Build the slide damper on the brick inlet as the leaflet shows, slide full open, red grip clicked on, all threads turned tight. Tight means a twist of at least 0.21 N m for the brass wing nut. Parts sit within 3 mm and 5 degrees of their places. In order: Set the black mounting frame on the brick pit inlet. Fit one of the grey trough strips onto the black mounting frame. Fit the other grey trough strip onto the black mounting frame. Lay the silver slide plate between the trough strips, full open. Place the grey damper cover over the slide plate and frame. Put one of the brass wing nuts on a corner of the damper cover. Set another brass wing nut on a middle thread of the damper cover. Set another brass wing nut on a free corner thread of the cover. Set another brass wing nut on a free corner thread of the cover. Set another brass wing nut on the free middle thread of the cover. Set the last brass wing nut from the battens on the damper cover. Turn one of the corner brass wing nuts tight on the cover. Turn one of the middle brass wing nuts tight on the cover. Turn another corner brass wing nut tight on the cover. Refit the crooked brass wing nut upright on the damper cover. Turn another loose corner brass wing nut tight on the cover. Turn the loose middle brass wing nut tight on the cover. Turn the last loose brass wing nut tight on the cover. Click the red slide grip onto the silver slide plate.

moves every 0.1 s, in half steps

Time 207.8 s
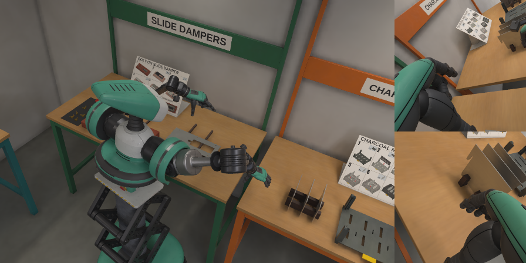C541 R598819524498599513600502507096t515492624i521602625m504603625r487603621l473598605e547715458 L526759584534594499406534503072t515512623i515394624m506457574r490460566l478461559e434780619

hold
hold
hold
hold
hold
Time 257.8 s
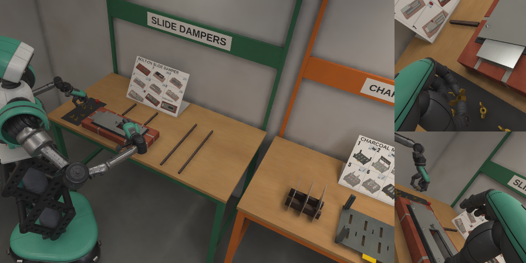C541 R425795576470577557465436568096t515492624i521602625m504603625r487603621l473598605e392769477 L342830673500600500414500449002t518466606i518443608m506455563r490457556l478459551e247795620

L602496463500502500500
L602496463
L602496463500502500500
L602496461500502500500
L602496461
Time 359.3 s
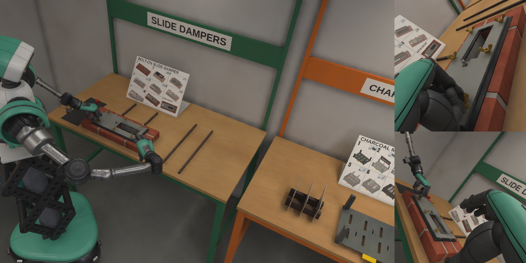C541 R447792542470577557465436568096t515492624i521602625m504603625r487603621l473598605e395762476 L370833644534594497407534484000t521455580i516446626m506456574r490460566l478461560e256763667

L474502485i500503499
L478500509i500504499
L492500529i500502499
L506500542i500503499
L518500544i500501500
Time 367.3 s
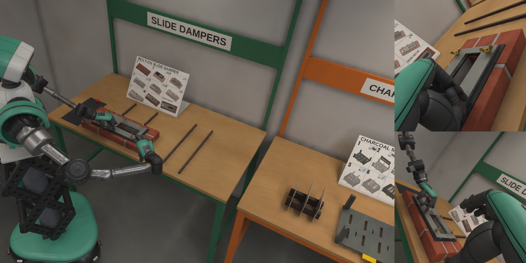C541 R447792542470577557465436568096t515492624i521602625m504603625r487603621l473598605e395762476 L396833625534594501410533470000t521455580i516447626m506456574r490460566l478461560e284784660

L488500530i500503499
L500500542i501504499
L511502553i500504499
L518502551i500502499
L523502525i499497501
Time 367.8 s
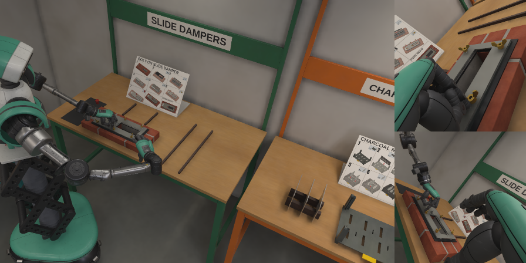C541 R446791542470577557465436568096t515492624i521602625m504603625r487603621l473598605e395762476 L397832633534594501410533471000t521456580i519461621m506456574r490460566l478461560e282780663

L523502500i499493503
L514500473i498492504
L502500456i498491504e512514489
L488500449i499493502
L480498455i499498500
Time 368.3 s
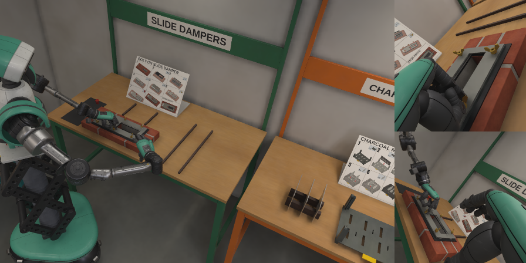C541 R447792542470577557465436568096t515492624i521602625m504603625r487603621l473598605e395762476 L398833627534594501410533470000t521455580i516447626m506456574r490460566l478461560e285783661

L476500479500502500500
L477500505i500501500
L488502530
L500500542i500501500
L513500547
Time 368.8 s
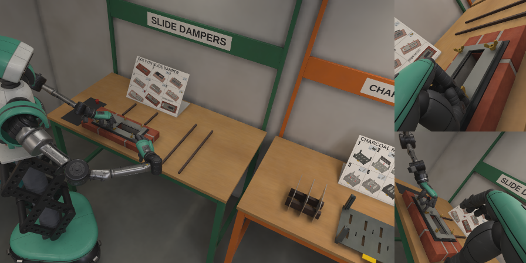C541 R447791542470577557465436568096t515492624i521602625m504603625r487603621l473598605e395762475 L395833629534594500410533472000t521456580i518457623m506456574r490460566l478461560e282781662

L523500544
L526500524
L524502498i498490504
L514500473i498491503
L500498456
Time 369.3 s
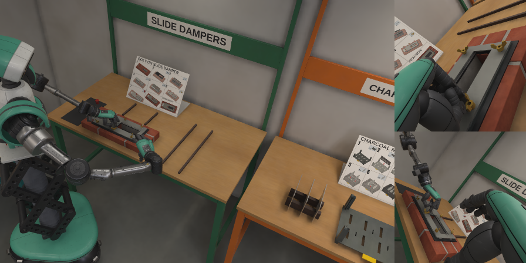C541 R447792542470577557465436568096t515492624i521602625m504603625r487603621l473598605e395762476 L399833631534594501410533471000t521456580i517450625m506456574r490460566l478461560e285782662

L488498454
L480498461i500499500
L476500483i499500500e489496502
L480500504i500502499
L490500528i500503499
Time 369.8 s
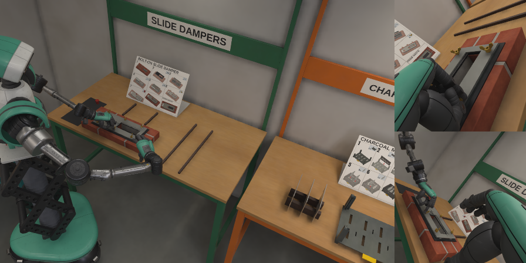C541 R447792542470577557465436568096t515492624i521602625m504603625r487603621l473598605e395762476 L395833625534594500410533471000t521455580i516445626m506456574r490460566l478461560e283783661

L500500544
L511502553i500504499
L518502557i500502500
L520502539i499496502
L523502508i498493503
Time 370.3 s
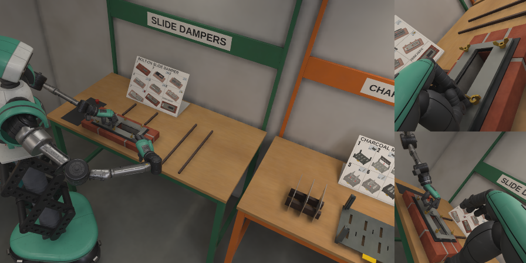C541 R446791542470577557465436568096t515492624i521602625m504603625r487603621l473598605e395762476 L398833633534594501410533471000t521456580i518457623m506456574r490460566l478461560e283780663

L517502474i498491503
L503500454i498492502
L487498451i498492502
L477498456i499498500
L475500481
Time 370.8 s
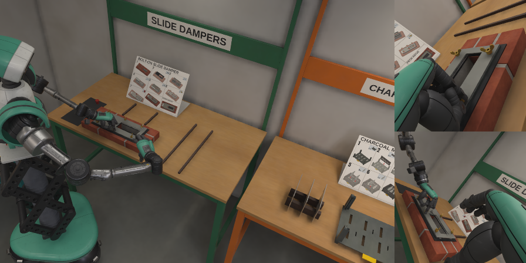C541 R447792542470577557465436568096t515492624i521602625m504603625r487603621l473598605e395762476 L397833625534594501410533471000t521455580i517448626m506456574r490460566l478461560e285784660

L479502505i500502499
L490500530i500501500e488482517
L501500540e495478520
L512500544
L520502545
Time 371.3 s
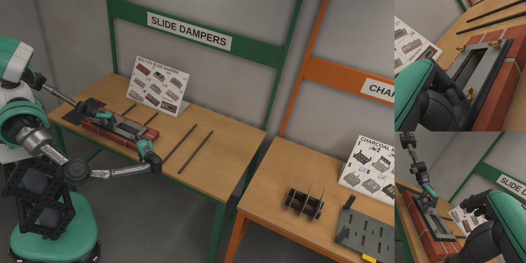C541 R446791542470577557465436568096t515492624i521602625m504603625r487603621l473598605e395762476 L396833631534594500410533471000t521456580i519460621m506456574r490460566l478461560e282780663

L515502524i498492503
L507500505i498491503
Li498493502
Li499494502
Li498494502
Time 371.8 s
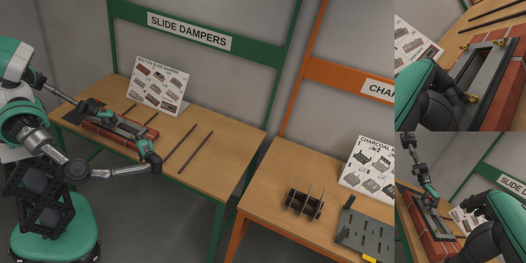C541 R447792542470577557465436568096t515492624i521602625m504603625r487603621l473598605e395762476 L397833633534594501410533471000t521455580i517451625m506456574r490460566l478461560e283780663

Li499495501
Li499497501
L504500499500506500500
L507500498500516500500
L511500498500524500500i499498500
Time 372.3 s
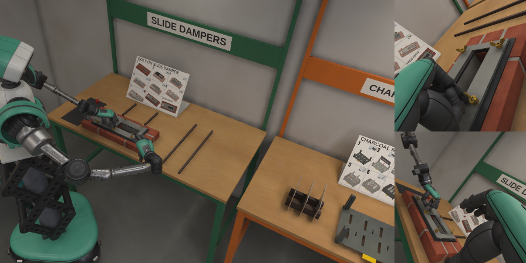C541 R447791542470577557465436568096t515492624i521602625m504603625r487603621l473598605e395762476 L398833633534594499408533478000t521455580i517451625m506456574r490460566l478461560e283779664

L511500498500526500500
L512500496500528500500i499499500
L511498493500528500500i498493502
L510498491498528499500i499497501
L508498490498528499500i498493502
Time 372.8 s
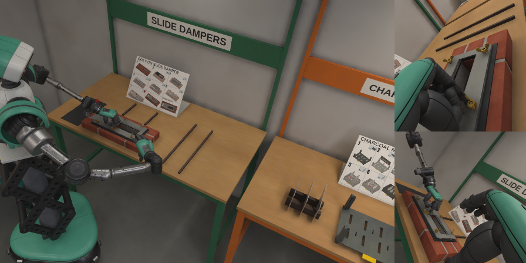C541 R447791542470577557465436568096t515492624i521602625m504603625r487603621l473598605e395762476 L400833632533594490406533502000t521455580i517453624m506456574r490460566l478461560e286773669

L508498488498530499500
L505498485500530500500i499495501
L501500498500498500500
hold
Li500503499
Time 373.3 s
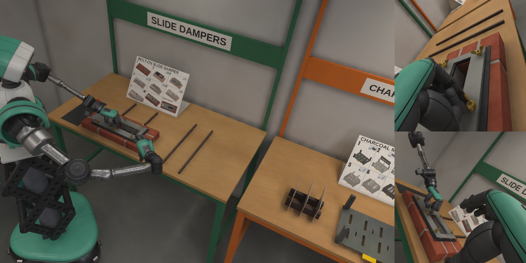C541 R447792542470577557465436568096t515492624i521602625m504603625r487603621l473598605e395762476 L401833631532594488406533509000t521455580i517449625m506456574r490460566l478461560e288770671

Li501507498
Li501508498
Li501508497
Li501504498
L498500495500504500500i501506498
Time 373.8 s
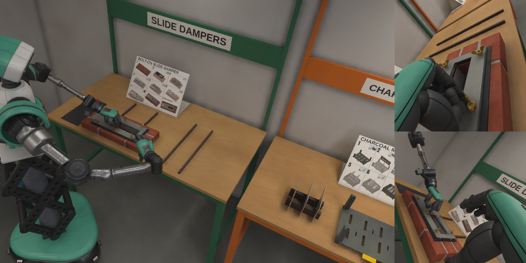C541 R447792542470577557465436568096t515492624i521602625m504603625r487603621l473598605e395762476 L401833631532594488406533509000t521455580i518455623m506456574r490460566l478461560e288770671

L496498492500508500500i501504498
L496498488500516500500i501506498
L494500481499524502500i501507496
L492500474497528501500
L490498469498528499500
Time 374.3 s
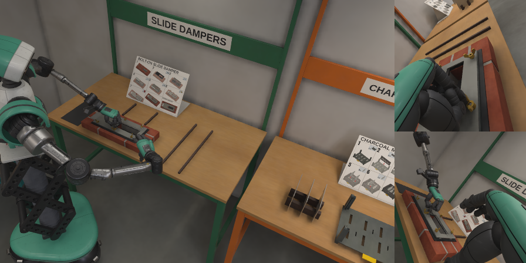C541 R447792543470577557465436568096t515492624i521602625m504603625r487603621l473598605e395762476 L401833630529594483409533525000t521456580i518454624m506456574r490460566l478461560e293763674

L488498468498524499500i501507497
L486498468497518501500i501507497
L486498468497512501500i501506497
hold
hold
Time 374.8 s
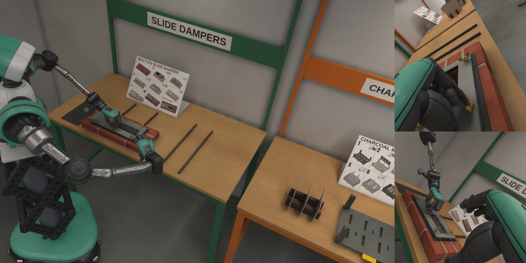C541 R447792543470577557465436568096t515492624i521602625m504603625r487603621l473598605e396762476 L401833630528594480412533533000t521456580i517454624m506456574r490460566l478461560e299753676

L483500462i501506497
L483500458
L483500458
L482500460497504501500i501506498
hold
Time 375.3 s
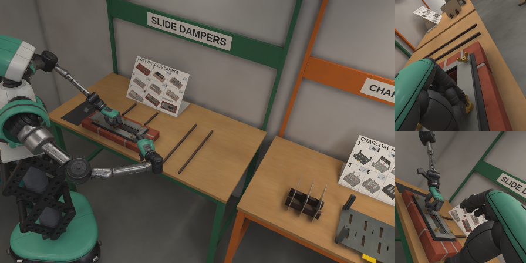C541 R447792543470577556465436568096t515492624i521602625m504603625r487603621l473598605e395762476 L400833629528594481412533533000t521456580i517453624m506456574r490460566l478461560e298755676

Li501506498
Li501507497
hold
L491500470
L498500482i502509497
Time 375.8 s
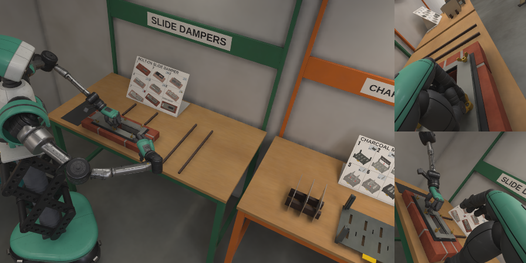C541 R447792543470577556465436568096t515492624i521602625m504603625r487603621l473598605e395762476 L400833629528594480412533534000t521455580i517452624m506456574r490460566l478461560e299754676

L504494495i502509497
L509486505i502509497
L512468496499494502500i501506497
L515448482500484500500i500505498e466534499
L516450467500476500500i500501499e460568488
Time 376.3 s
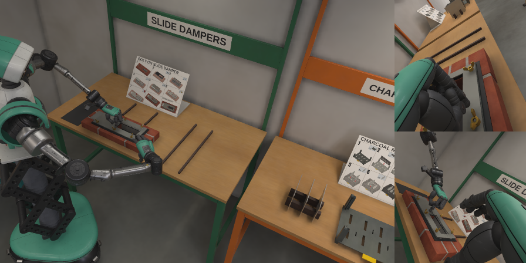C541 R447792542470577557465436568096t515492624i521602625m504603625r487603621l473598605e395762475 L403827627528594480410533530000t521456580i519459622m506456574r490460566l478461560e300752676

L524462462502468501500i499496502e477582475
L532478462502462501500i499496502e499580466
L539488467501458498500i499495502e520572460
L543498473501458498500i500498501
L548506478501460498500i500498501
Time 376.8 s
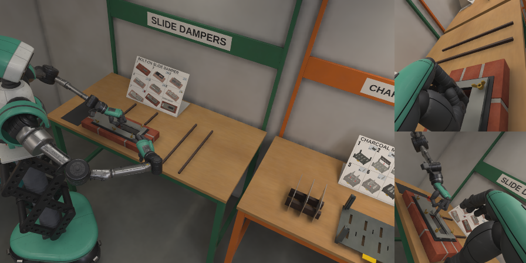C541 R447792542470577557465436568096t515492624i521602625m504603625r487603621l473598605e395762476 L413822619533594492406533495000t521456580i518453624m506456574r490460566l478461560e301771668

L552514484501460498500
L553522489500462500500
L545522492502468501500
L534518495503478499500
L518510498503486499500
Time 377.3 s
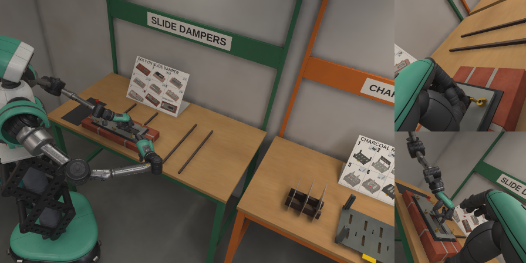C541 R447792542470577557465436568096t515492624i521602625m504603625r487603621l473598605e395762476 L424827617534594502411533469000t521456580i518453624m506456574r490460566l478461560e312783655

hold
L500500500500500500500
hold
hold
L494502494
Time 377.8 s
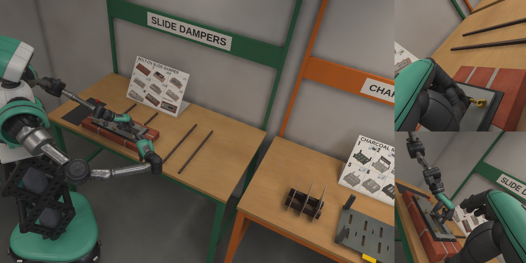C541 R447792542470577557465436568096t515492624i521602625m504603625r487603621l473598605e395762476 L424827618534594502411533468000t521456580i518453624m506456574r490460566l478461560e313783654

L481506487
L481516487
L492528497
L509528510e508500496
L523516519
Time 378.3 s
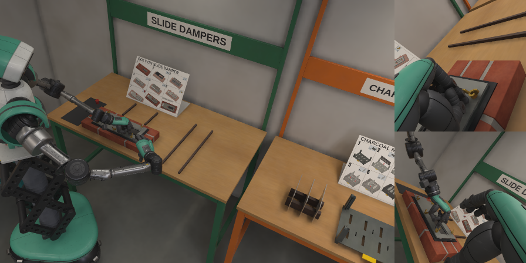C541 R447791542470577557465436568096t515492624i521602625m504603625r487603621l473598605e395762476 L422832616534594502411533468000t521456580i518453624m506456574r490460566l478461560e311785653

L528504512
L524498498
L514498479
L505498461i499497501
L493500453
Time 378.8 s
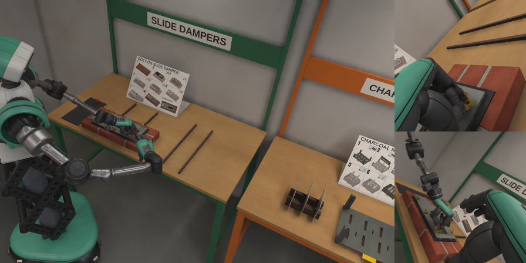C541 R447792542470577557465436568096t515492624i521602625m504603625r487603621l473598605e395762476 L427832614534594503411533468000t521456580i516448626m506456574r490460566l478461560e315785650

L483500452
L475500468i500504499
L475500493i501509498
L481500519i501508498
L493500540i501508497e488488523
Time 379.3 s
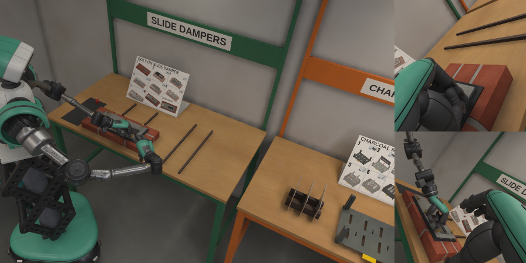C541 R447792542470577557465436568096t515492624i521602625m504603625r487603621l473598605e395762476 L423832610534594502411533469000t521455580i517449625m506456574r490460566l478461560e313787649

L505500546e497484522
L516500546i500502499
L522500529i499497501
L523500506t500499500i499496502
L517498482
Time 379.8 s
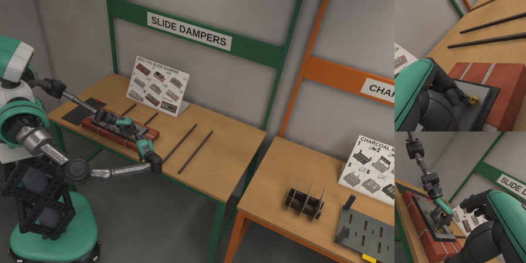C541 R447791542470577557465436568096t515492624i521602625m504603625r487603621l473598605e395762476 L426833617534594502411533468000t521456580i518456623m506456574r490460566l478461560e314784652

L507498462i499496501
L493498453
L483498450
L478500467i501509497
L475500492i502510497
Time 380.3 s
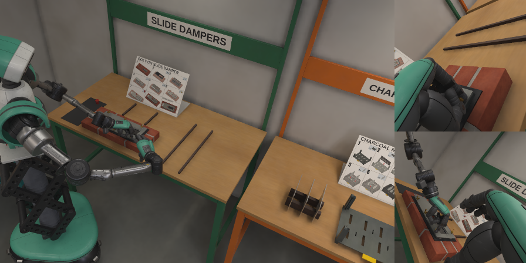C541 R447792542470577557465436568096t515492624i521602625m504603625r487603621l473598605e395762476 L424833609534594502411533468000t521456580i516447626m506456574r490460566l478461560e315787648

L481500519i501509498
L491500539e488488523
L506502544i501505498e495484521
L516502546
L522500529
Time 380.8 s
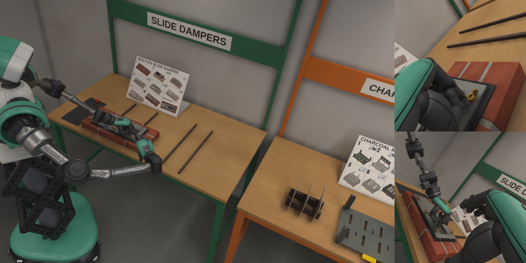C541 R447791542470577557465436568096t515492624i521602625m504603625r487603621l473598605e395762476 L425833617534594502411533468000t521456580i519460621m506456574r490460566l478461560e313785652

L523500508i499494503
L515500480i498493503
L505500461i498493503
L493498453
L483498450i499498500
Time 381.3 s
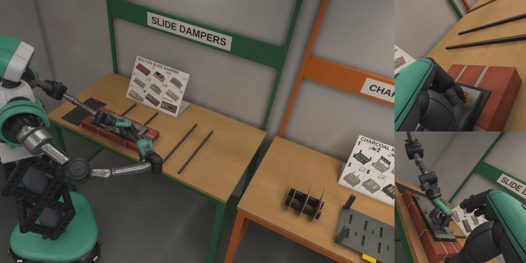C541 R447792543470577557465436568096t515492624i521602625m504603625r487603621l473598605e395762476 L426833613534594502411533468000t521456580i516444627m506456574r490460566l478461560e315786649

L478500465i500503499
L476500490i501507498
L481500517i501508498
L491502537i501510497e488488523
L504502550i501508497
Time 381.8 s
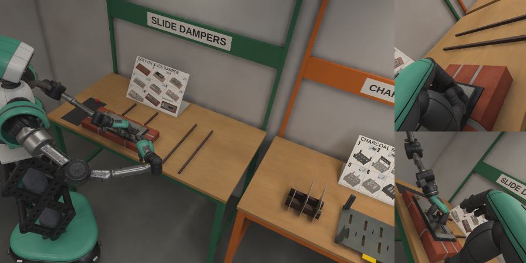C541 R447792541470576557465436568096t515492624i521602625m504603625r487603621l473598605e395762475 L423832612535594501411533469000t521456580i518454623m506456574r490460566l478461560e313786650

L512504557i501507498
L519502536i500503499
L522502510
L515500480i500501499
L506498460i500501499
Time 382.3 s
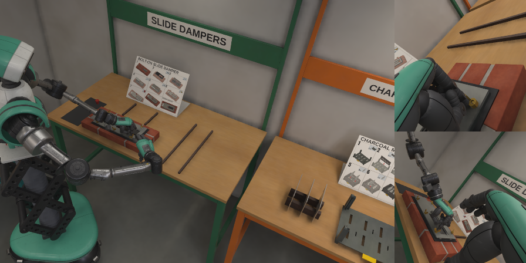C541 R447792543470577557465436568096t515492624i521602625m504603625r487603621l473598605e395762476 L427833617534594503411533468000t521457581i518457623m506456574r490460566l478461560e315785651

L494498451i500500499
L481500445
L473502455i500504498
L470506481e487502508
L481502517i500503499e485492518
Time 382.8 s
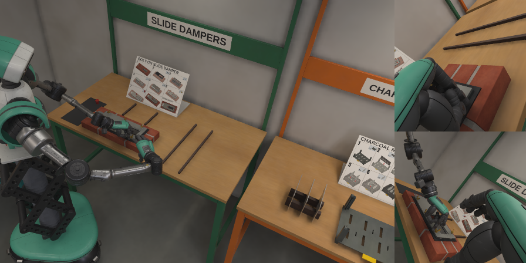C541 R447792541470577557465436568096t515492624i521602625m504603625r487603621l473598605e395762475 L423833609534594502411533469000t521457580i518456623m506456574r490460566l478461560e314787649

L494500540i499498501e488488521
L508502549i499496501
L520502547i499494502
L516500527i499495502
L506498506i499493502
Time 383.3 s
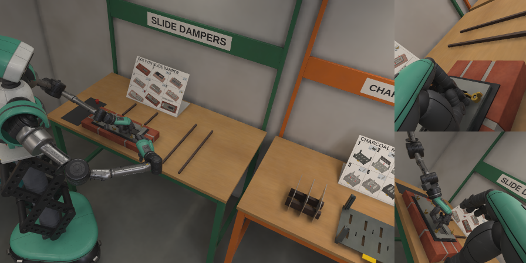C541 R447792542470577557465436568096t515492624i521602625m504603625r487603621l473598605e395762476 L425833618534594502411533468000t521457580i518455624m506456574r490460566l478461560e313784652

Li499494502
Li499496501
L499498496
Li499496501
Li499496501
L503498497500506500500i499495502
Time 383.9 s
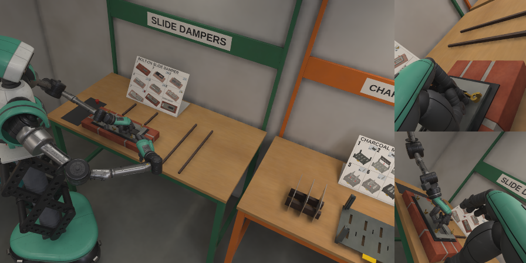C541 R447792542470577557465436568096t515492624i521602625m504603625r487603621l473598605e395762476 L425833618534594502411533468000t521456580i517453624m506456574r490460566l478461560e313785652

L508498496500518500500
L511498498498526499500
L513500498498528499500
L512500496500528500500
L510500495500528500500
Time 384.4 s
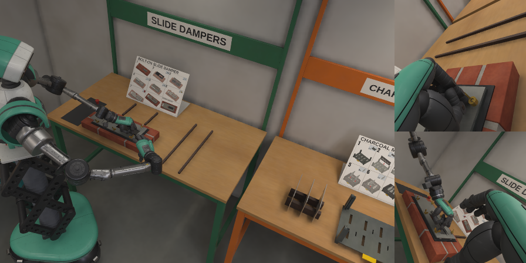C541 R447791542470577557465436568096t515492624i521602625m504603625r487603621l473598605e395762476 L427833617534594495406533487000t521456580i517452624m506456574r490460566l478461560e314780656

L510500491500528500500
L510498489500528500500i499496501
L509498486498528499500
L498500499500492500500
Li499494502
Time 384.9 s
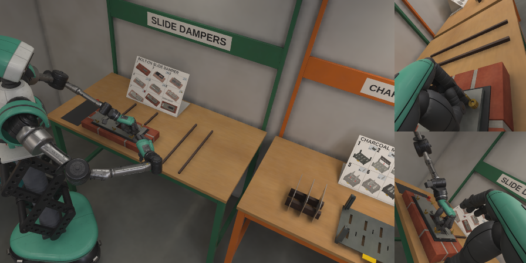C541 R447791542470577557465436568096t515492624i521602625m504603625r487603621l473598605e395762476 L428833616533594490406533503000t521456580i517453624m506456574r490460566l478461560e315776659

Li499493502
Li499494502
Li499494502
Li499500500
L501500496i500503499
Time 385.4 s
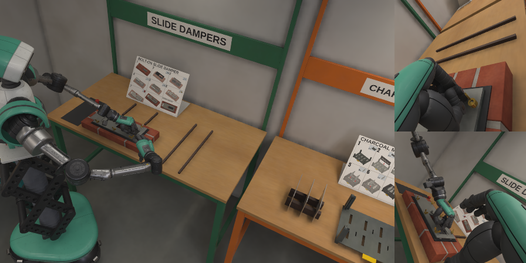C541 R447791542470577557465436568096t515492624i521602625m504603625r487603621l473598605e395762476 L428833616533594492406533499000t521456580i516447626m506456574r490460566l478461560e315778658

L499500489
L499500485i500503499
L497500478
L497500472498502499500
L498500470i501504498
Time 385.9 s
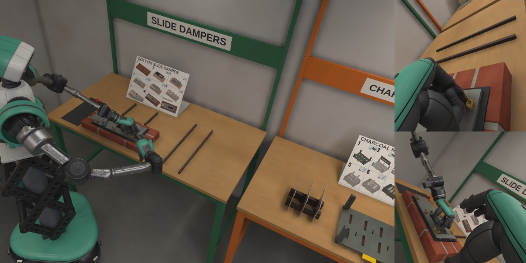C541 R447791543470577557465436568096t515492624i521602625m504603625r487603621l473598605e395762476 L428833615533594492406533498000t521456580i516448626m506456574r490460566l478461560e315779657

L498500468i501505498e508500494
Li501506498
L496498473i501508497
Li502509497
Li502510496
L497498472i502511496
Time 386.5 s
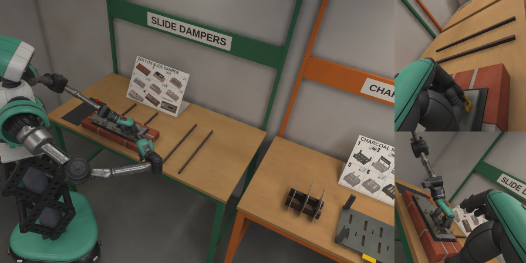C541 R447792543470577557465436568096t515492624i521602625m504603625r487603621l473598605e395762476 L428833615533594492406533498000t521456580i517448625m506456574r490460566l478461560e315778657

L495498465i502512495
L494498462i502513495
Li503514494
L495498465i503515494
Li503517493
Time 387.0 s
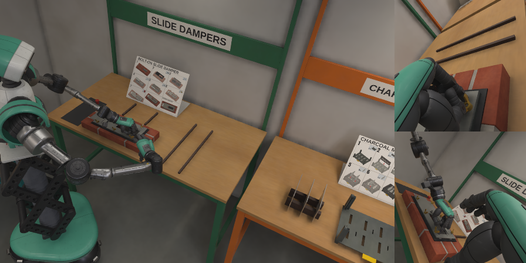C541 R447792543470577557465436568096t515492624i521602625m504603625r487603621l473598605e395762476 L428833614533594493406533497000t521456580i519449625m506456574r490460566l478461560e316779656

Li500515494
Li500514494
L493498478i502513494
L496498492i503515493
L497488501
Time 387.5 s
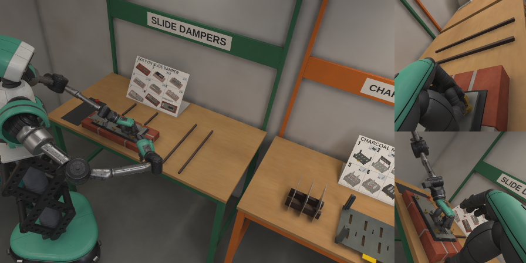C541 R447792543470577557465436568096t515492624i521602625m504603625r487603621l473598605e395762476 L429833614533594492406533498000t521456580i517451625m506456574r490460566l478461560e316778657

L499474510
L499456516500490500500i502512495
L498444518500478500500i502509496
L499452527500468500500i499496502
L503468533500464500500i499494503
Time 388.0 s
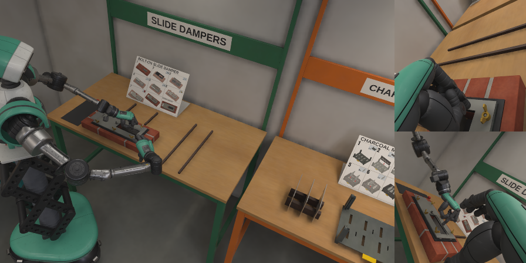C541 R447791542470577557465436568096t515492624i521602625m504603625r487603621l473598605e395762475 L429823619534594496407533486000t521457580i519462620m506456574r490460566l478461560e315777659

L510490544500462500500i499494503e508508488
L518502557500460500500i499495502
L523514567502460501500i499496501
L524524572502462501500i500498501
L521522560500470500500
